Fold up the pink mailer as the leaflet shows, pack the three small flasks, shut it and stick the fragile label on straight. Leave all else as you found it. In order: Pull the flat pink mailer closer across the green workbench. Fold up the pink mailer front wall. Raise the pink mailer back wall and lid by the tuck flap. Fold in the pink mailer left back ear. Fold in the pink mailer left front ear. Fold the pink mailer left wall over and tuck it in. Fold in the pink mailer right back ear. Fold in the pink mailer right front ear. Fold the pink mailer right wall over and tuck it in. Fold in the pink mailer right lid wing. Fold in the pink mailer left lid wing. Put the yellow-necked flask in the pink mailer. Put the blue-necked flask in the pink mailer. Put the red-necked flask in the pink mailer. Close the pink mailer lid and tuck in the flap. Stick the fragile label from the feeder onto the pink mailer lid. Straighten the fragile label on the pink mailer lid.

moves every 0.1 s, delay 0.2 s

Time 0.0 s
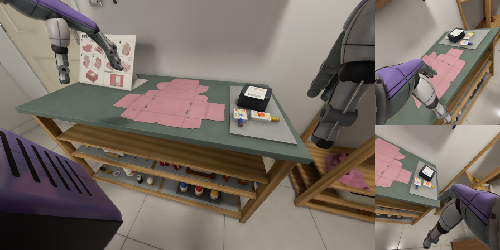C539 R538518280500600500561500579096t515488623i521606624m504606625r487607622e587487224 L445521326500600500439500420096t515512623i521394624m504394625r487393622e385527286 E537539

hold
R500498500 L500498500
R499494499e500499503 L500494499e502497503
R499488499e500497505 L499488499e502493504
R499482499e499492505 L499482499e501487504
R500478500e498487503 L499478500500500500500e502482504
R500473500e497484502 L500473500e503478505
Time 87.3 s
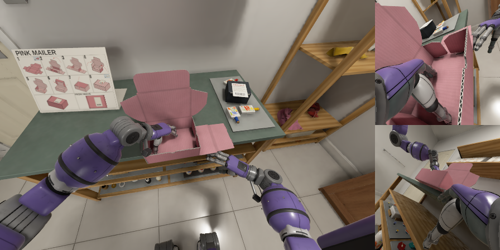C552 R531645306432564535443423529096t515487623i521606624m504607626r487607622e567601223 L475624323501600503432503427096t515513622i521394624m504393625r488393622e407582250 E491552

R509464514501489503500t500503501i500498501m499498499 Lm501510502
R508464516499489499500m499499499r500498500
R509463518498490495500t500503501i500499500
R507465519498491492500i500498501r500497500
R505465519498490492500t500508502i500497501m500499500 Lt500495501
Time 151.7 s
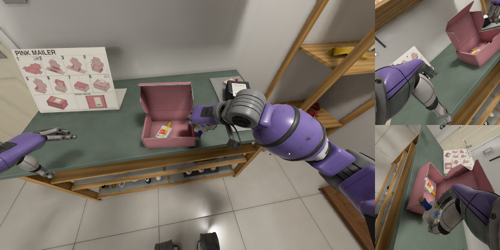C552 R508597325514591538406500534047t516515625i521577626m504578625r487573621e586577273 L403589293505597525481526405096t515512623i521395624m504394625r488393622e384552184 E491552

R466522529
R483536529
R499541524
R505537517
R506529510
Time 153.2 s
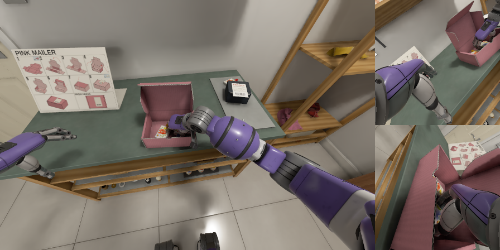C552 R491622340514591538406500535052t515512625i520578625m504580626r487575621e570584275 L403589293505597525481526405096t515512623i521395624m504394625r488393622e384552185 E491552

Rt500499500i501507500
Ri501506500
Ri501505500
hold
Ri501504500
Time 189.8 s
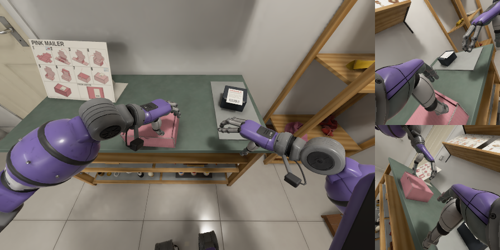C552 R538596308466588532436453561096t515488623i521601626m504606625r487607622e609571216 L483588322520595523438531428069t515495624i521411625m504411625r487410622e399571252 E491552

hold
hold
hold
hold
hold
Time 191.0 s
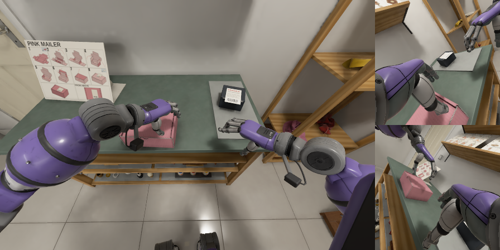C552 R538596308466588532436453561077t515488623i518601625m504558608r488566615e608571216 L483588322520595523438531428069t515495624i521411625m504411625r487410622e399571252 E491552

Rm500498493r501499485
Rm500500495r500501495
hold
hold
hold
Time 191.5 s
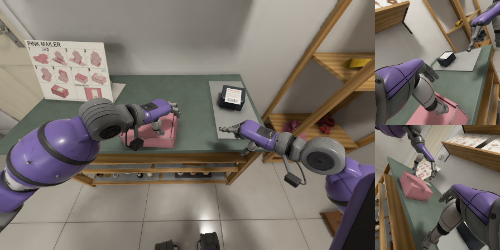C552 R538596308466588532436453561070t515488623i516601625m506544576r490540567e608571216 L483588322520595523438531428069t515495624i521411625m504411625r487410622e399571252 E491552

R509494515501503501500t500509501i499497500 L483500506498504502500t500496500i500504500m500504500r500504500
R518488530502506502500t500514501i499492500 L466499513495508504500t500491500i500510500m500510500r500509500
R525484543503509502500t500515501i500491500 L450498519493510505500t500488500i500512500m500512500r500512500
R527483548503510502500t500513500i500494499 L446498521493511505500t500489500i500512500m500512500r500512500
R529481550503510502500t500514500i500492499 L443497521493512505500t500490500i500512500m500512500r500512500
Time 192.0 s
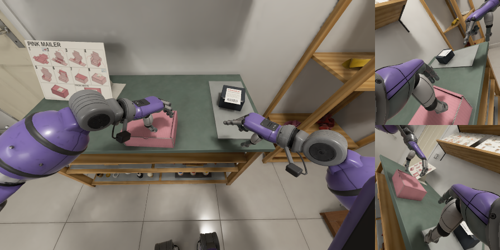C552 R544592319467587537442451564052t515501624i515592626m506544574r490541566e609571222 L471588326517597516430524432052t515487625i521420625m504420625r487419622e393563252 E491552

R530480551503510502500t500513500i500490500 L442497522492513506500t500491500i500507500m500510500r500511500
R530480550503511502500t500512500i500489500 L443498522492513506500t500492500i500505500m500505500r500505500
R529481550504511502500t500510500i500488500e496501531 L445498521492512506500t500497500i500503500m500503500r500503500
R526483545504510502500t500508500i500488500e494502528 L450498519493511506500i500501500m500501500
R521486536503508502500t500501500i500496500m500500499r500500499e495501524 L459498515495509505500t500494498i500504499m500503499
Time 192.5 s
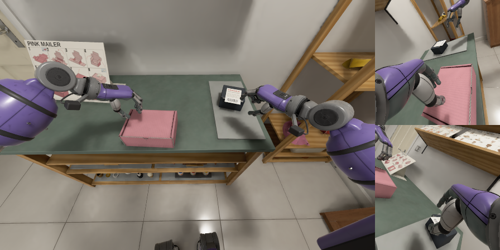C552 R559582345471584547456445571026t515520624i515577626m506544574r490541566e610570238 L442587336510600500416508447027t515475625i521432625m504433625r487432622e391554258 E491552

R513492521t500498500i500498500m500499500r500499500 L476499509497506503500t500498500i500501500m500501500
R505497508t500499500i500498500m500500501 L491500503t500496500i500502500m500501500
Rt500506499i500492498m500500499r500500499 Lt501493498i500504499m500502499
Rt500502500i500498500m500501500r500501500 Lt500501500i500499500m500499500
Rt500502500i500497500
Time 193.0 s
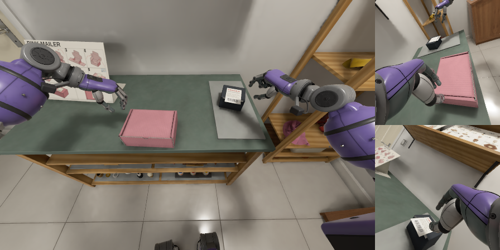C552 R565578355473582551462443572018t515523624i515569625m506543574r490540566e609570245 L431586340505600494411502455019t515469624i521436625m504435625r488433622e394550264 E491552

Rt500506499i501494499m500500499r500500499
R499509500504500502500t500500501i500501500m500500501r500499500
R499524500512499506500t500499500m500500501
R501536500517500510500m500500501r500500501e472537479
R503539501518501510500e449554482
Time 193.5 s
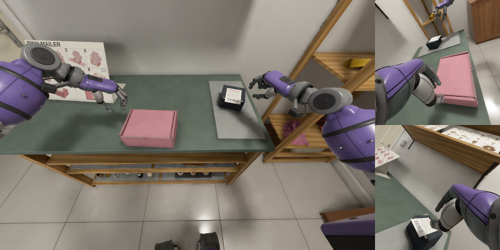C552 R565581355470577556463436568015t515526624i516567625m506544574r490540566e607573242 L431587340505600494411502455024t515472624i521434625m504434625r487433622e394550264 E491552

R502538502517501510500t500499500e430558491
R499536502517500509500t500502500i500498500e428546502
R496534505517500508500t500503500i500497500m500500499
R494531509515500507500t500501500i500499500m500499500
R493520512510500504500t500502500i500498500m499500500
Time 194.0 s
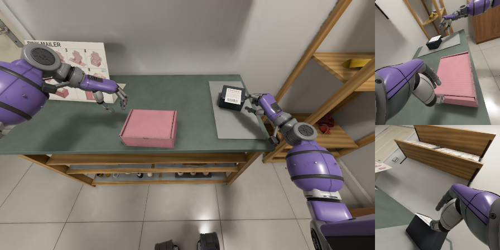C552 R565600357459550576477413545014t515526624i516567625m506544574r490540566e576597240 L431587340505600495411502454024t515472624i521434625m504434625r487433622e394550264 E491552

R492511513505500502500t500506499i500493499m500500498r500500498
R493505514t500501500i500499500m500501500r501500500
R492503515i499502500m500500501r500500501
R492502515r500500501
R492501514t500501500i500498500
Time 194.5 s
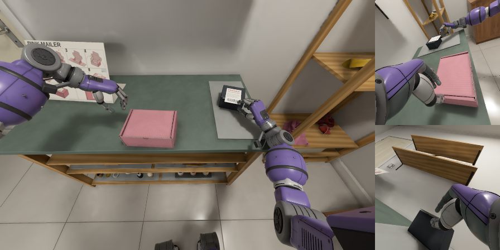C552 R561605364457540580481409536010t515529624i516565625m506544574r490540566e566598250 L431587340505600494411502454024t515472624i521434625m504434625r487433622e394550264 E491552

R495501509t500504500i500496500
R498500504500500500500i500496500
Rt500503500i500495500
Rt500503500i501495500
Ri501495500
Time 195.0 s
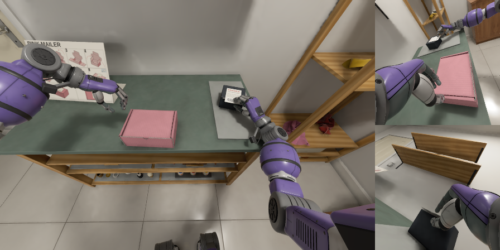C552 R559605368457541580481409536005t515532624i515561625m506543574r490540566e565598253 L431587340505600494411502454024t515472624i521434625m504434625r488433622e394550264 E491552

Rt500503500i501495500
Rt499503500i500495500
Rt499503500i500495500
Rt500503501i500500499
Rt500503500i500501499
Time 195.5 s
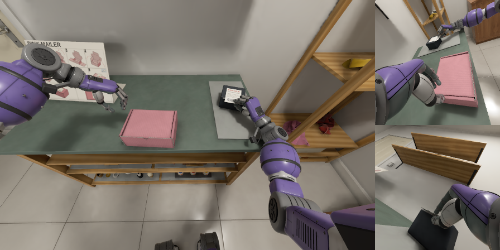C552 R559605368457541580481409536000t515536624i516555626m506543574r490540566e565598253 L431587340505600494411502454024t515472624i521434625m504434625r487433622e394550264 E491552

Rt500504500
Ri500499500
Rt501504499i501494499m500500499r500500499
Rt501507497i502490497m500500497r500500497
Rt501509496i502488496
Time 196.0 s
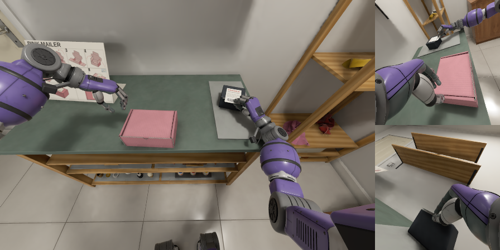C552 R559605368457541580481409536000t515541624i516556626m506543574r490540566e565598253 L431587340505600494411502454024t515472624i521434625m504434625r487433622e394550264 E491552

Rm500500497r500500497
Rt501510497m500500497r500500497
Rm500500497r500500497
Rm500500497r500500497
Rm500500497r500501497
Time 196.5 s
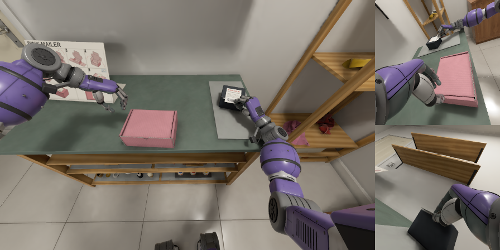C552 R559605368457541580481409536000t515542624i516554625m506544569r490540561e565598253 L431587340505600494411502454024t515472624i521434625m504434625r487433622e394550264 E491552

Rm500500497
Rm500500497r500501498
R500499500500500501500m500500497r500501498
R501490499499501506500
R502480498497501512500m500501498r500501499
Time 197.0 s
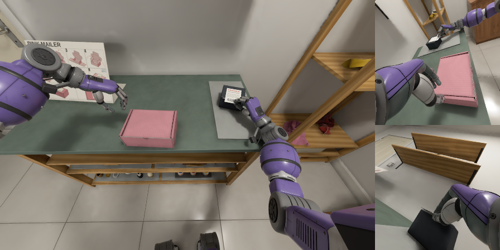C552 R559605368456540580481409536000t515542624i516554625m506544565r490542557e565598253 L431587340505600494411502454024t515472624i521434625m504434625r488433622e394550264 E491552

R502470498492503515500t502508497i502491497
R503466499486504515500e526498482
R501467501485503512500t501509497i501490496e544490484
R500472501486502510500e558479490
R499475502486502509500e566466497
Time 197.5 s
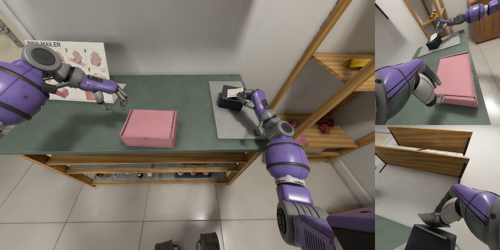C552 R560592367451543576503414551000t515543624i517553625m506545563r490543556e574596247 L431587340505600494411502455024t515472624i521434625m504434625r487433622e394550264 E491552

R498476502486502508500
R494476501487501507500
R491478499488501507500
R492481497488502507500
R493485497488502506500
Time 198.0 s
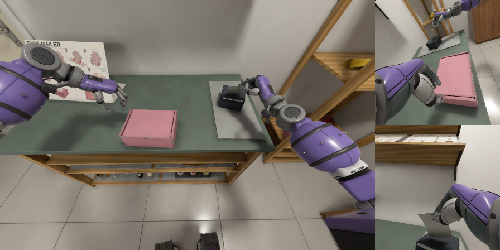C552 R556579367446552566516429569000t515542624i516553625m506545563r490543556e609566252 L431586340505600494411502454024t515472624i521434625m504434625r487433622e394550264 E491552

R487486495489501505500
R468490489493498503500
R448496483497496501500
R438500480499495500500t503509496i502491496
R437500480500495499500
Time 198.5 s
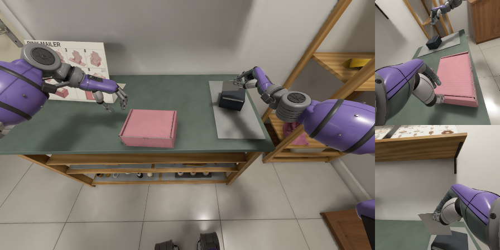C552 R543574363441557558521442578000t515542624i516553625m506545563r490543556e614551260 L431587340505600494411502454024t515472624i521434625m504434625r487433622e394550264 E491552

R438501479501495499500
R438501479501495500500
R439501480501495500500
R439500480501495500500
R438500480501495500500
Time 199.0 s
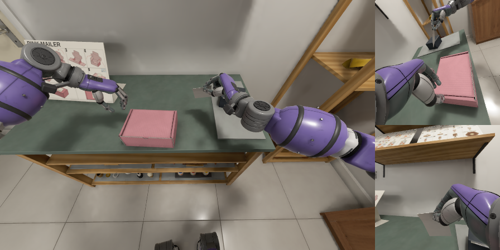C552 R511575352437557553514441579000t516543623i517553625m506545563r490543556e603561270 L431587340505600494411502454024t515472624i521434625m504434625r488433622e394550264 E491552

R438500480501495500500
R438501480501495500500
R440501480501495500500
R445500482501495500500
R456500485501496500500
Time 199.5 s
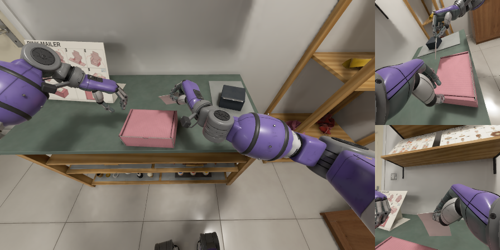C552 R479575342433556549507439579000t516543623i517553625m506545563r490543556e582573280 L431587340505600494411502454024t515472624i521434625m504434625r487433622e394550264 E491552

R476501492
R492500497
hold
hold
hold
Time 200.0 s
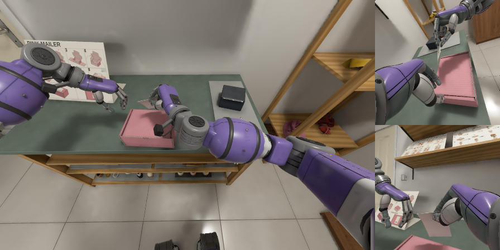C552 R467575338432556547504438579000t516543623i517553625m506545563r490543556e573576283 L431587340505600494411502455024t515472624i521434625m504434625r487433622e394550264 E491552

hold
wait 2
R500513498505500500500
R500525496509500500500
R499530491509500500500
R499525489507500500500
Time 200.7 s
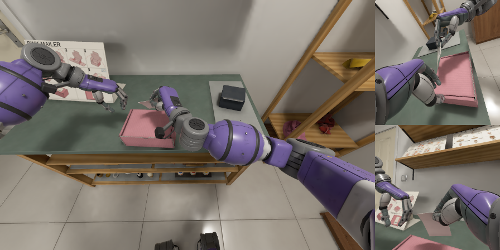C552 R468580338432553550504434575000t516543623i517553625m506545563r490543556e573579279 L431587340505600494411502454024t515472624i521434625m504434625r488433622e394550264 E491552

R500523488504500500500
R500521488503500500500
R499520488503500500500
R499520488
R499519489502500500500
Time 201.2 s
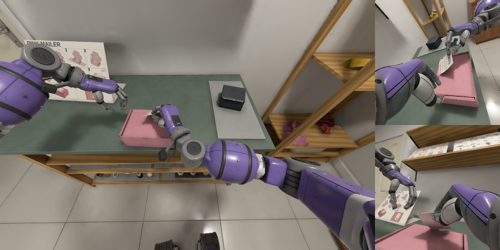C552 R467591332432549555504428569000t516543623i517553625m506545563r490543556e572586271 L431587340505600494411502454024t515472624i521434625m504434625r488433622e394550264 E491552

R500518490502500500500
R500512494502500500500
hold
hold
hold
